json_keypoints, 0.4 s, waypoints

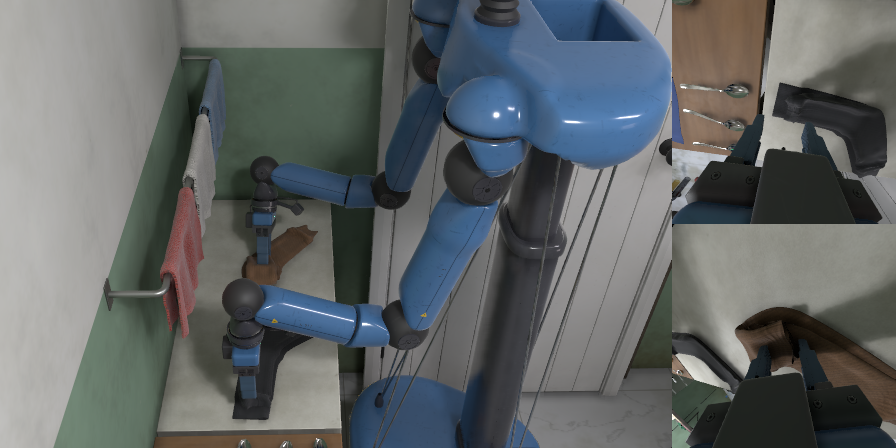R 474 -215 811, 3 42 -91, -7 -90 -42, 41. L 479 248 884, 0 0 -100, 0 -100 0, 55. Base. Camera 364 1187 2014, -4 -79 -62, -100 4 2
{"right": {"points": [469.9, -265.7, 920.0, 476.0, -187.7, 824.1, 471.6, -242.7, 798.4]}, "left": {"points": [479.5, 247.8, 1004.5, 479.3, 210.2, 884.5, 479.6, 285.2, 884.5]}, "base": [0.0, 0.0, 0.000]}

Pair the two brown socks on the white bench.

{"right": {"points": [469.9, -264.6, 915.8, 475.8, -189.3, 818.6, 471.8, -238.8, 795.4]}, "left": {"points": [479.6, 247.8, 1004.4, 479.3, 210.2, 884.5, 479.7, 285.2, 884.4]}, "base": [0.1, -0.1, 0.000]}
